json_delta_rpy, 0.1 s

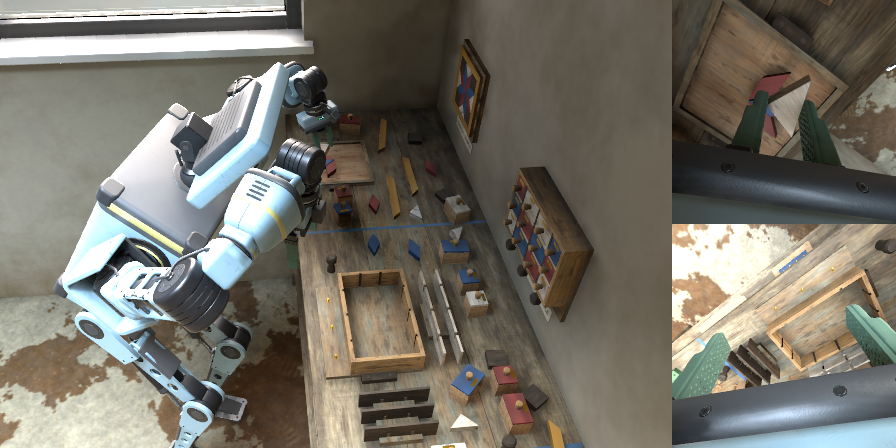R 419 -108 313, 0 0 -100, 0 100 0, 110. L 289 478 136, 17 7 -98, -71 -68 -17, 30. Base. Camera 719 -977 1211, -19 71 -68, 96 27 2

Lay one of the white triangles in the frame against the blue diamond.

{"left": {"position": {"x": -13.0, "y": 13.6, "z": -4.0}, "rotation": {"roll": 0.9, "pitch": -0.4, "yaw": -3.9}, "grip": 0.20}}
